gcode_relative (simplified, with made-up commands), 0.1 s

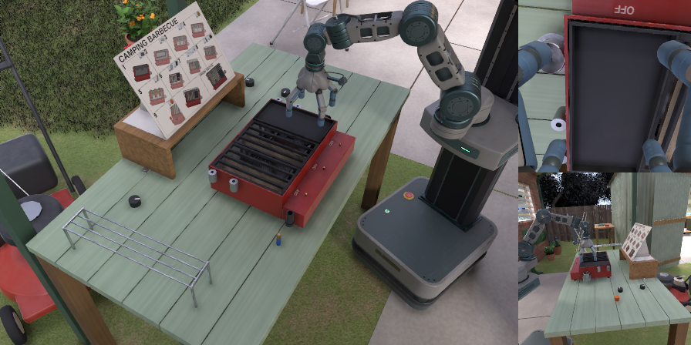R 471 -330 190, 0 0 -100, 95 -31 0, 138, tips 0 -78 157, 79 0 158, 0 78 158, -79 0 158. Base. Camera 1373 548 1167, -42 -55 -72, -79 62 -1

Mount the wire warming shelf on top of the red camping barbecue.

M100 (base) -7.6 -0.2 2.9
